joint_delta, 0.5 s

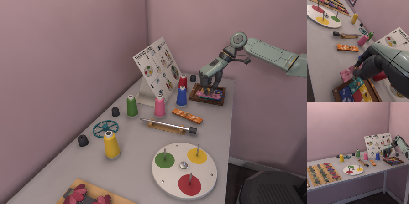R joints 37 11 93 30 -82 -53, 558 -219 912, 1 0 -100, 95 30 0, 2, tips 19 40 149, 21 69 151, 8 53 78, -14 50 70. Torso joints 770. Base. Camera 771 574 1363, 7 -83 -55, -100 -7 -3

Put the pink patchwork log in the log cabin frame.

R645582388545444358498t501508498i501492497m500500501r500500500 B500500500
